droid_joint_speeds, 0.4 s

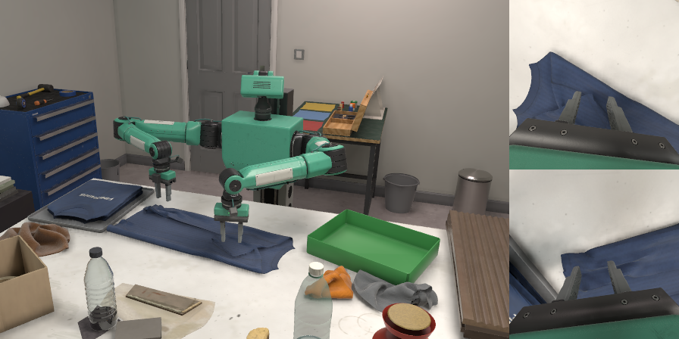R joints 100 70 -97 132 -86 90 -106, 418 -302 867, -1 0 -100, 20 98 0, 46. L joints 105 26 -105 77 -75 85 -114, 688 139 904, -1 -1 -100, 30 -95 0, 45. Torso joints 495. Base. Camera 1978 735 1687, -87 -35 -35, -38 93 2

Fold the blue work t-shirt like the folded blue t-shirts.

[0.13, -0.55, 0.03, -0.04, 0.18, -0.04, 1.04, 0.58, 0.02, 0.04, -0.03, 0.03, 0.01, -0.03, 0.44, 0.59, 0.000, 0.000, 0.000, 0.000]
